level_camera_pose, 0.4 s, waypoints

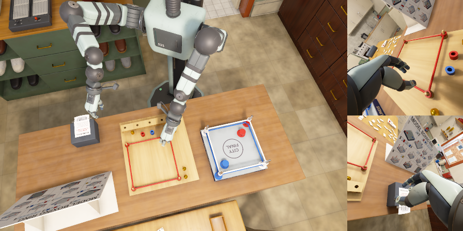R -351 944 431, 0 100 0, -37 0 -93, 18, tips 12 18 104, 13 61 105, 5 36 62, -8 34 55. L -53 1035 338, -10 99 4, 34 0 94, 31, tips 12 -18 105, 20 -61 106, 5 -62 105, -8 -34 55. Base. Camera 1137, -1 92 40, 100 1 0
R412736358500600500463500407018t500500500i500500500m500500500r500500500 L487759335490599504534500594031t500500500i500500500m500500500r500500500 B500500500

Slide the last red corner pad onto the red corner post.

R412736358500600500463500407019r500499499 L467765343498600502571500570031m500499501r500500499
